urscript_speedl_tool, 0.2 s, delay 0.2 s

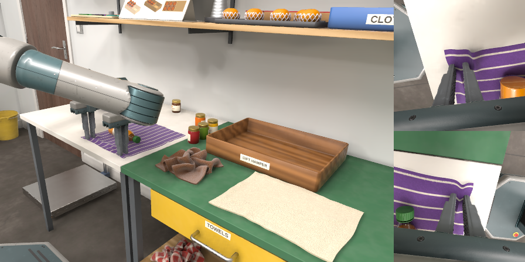R -282 516 1093, 0 100 0, -65 0 -76, 14. L -462 516 1247, 0 100 0, 66 0 75, 15. Base. Camera 529, 1 36 93, 100 -3 0

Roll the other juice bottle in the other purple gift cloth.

speedl(in_tool([-0.002, -0.011, 0.002, -0.01, 0.00, 0.00]), a=5) # right
rq_move(245) # right
speedl(in_tool([-0.004, 0.010, -0.004, -0.03, 0.00, 0.00]), a=5) # left
rq_move(244) # left
set_base([0.000, 0.000, 0.00])
